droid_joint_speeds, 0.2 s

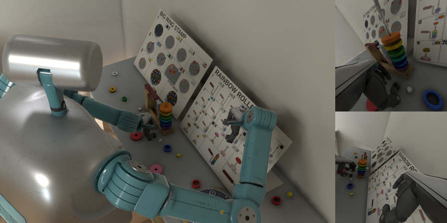R joints 52 47 -29 97 80 -79 2, 519 -230 1002, -17 26 -95, 82 57 0, 32, tips 16 14 109, 15 80 109, 7 44 74. L joints 48 21 -78 108 4 -99 120, 456 61 819, 19 -24 -95, -76 -64 0, 12, tips 17 -28 107, 17 -66 108, 6 -43 75. Torso joints 311. Base. Camera -254 -628 1975, 53 45 -72, 66 -75 1

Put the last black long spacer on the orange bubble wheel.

[0.00, 0.00, 0.00, 0.00, 0.00, 0.00, 0.00, 0.66, 0.000, 0.000, 0.000, 0.000, 0.000, 0.000, 0.000, 0.000, 0.000, -0.06, -0.04, -0.04, -0.17, -0.07, 0.14, 0.03, 0.87, 0.000, 0.000, 0.000, 0.000, 0.000, 0.000, 0.000, 0.000, 0.000, 0.000, 0.000, 0.000, 0.00]
